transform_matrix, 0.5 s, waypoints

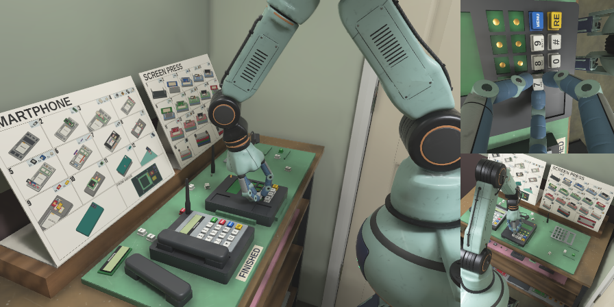R 338 -14 57, -30 -19 -94, -79 59 14, 12, tips 0 -14 147, 14 7 147, -10 7 145. Base. Camera 159 755 526, 29 -86 -41, -95 -32 2
matrix: -0.528 -0.794 -0.301 0.338 -0.784 0.592 -0.186 -0.014 0.326 0.137 -0.935 0.057; gripper: 0.012; thumb: 0.000 -0.014 0.147; index: 0.014 0.007 0.147; middle: -0.010 0.007 0.145
base: 0.000 0.000 0.000

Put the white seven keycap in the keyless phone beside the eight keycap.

matrix: -0.529 -0.794 -0.300 0.338 -0.784 0.592 -0.185 -0.013 0.325 0.137 -0.936 0.056; gripper: 0.024; thumb: 0.000 -0.020 0.147; index: 0.018 0.009 0.147; middle: -0.016 0.011 0.145
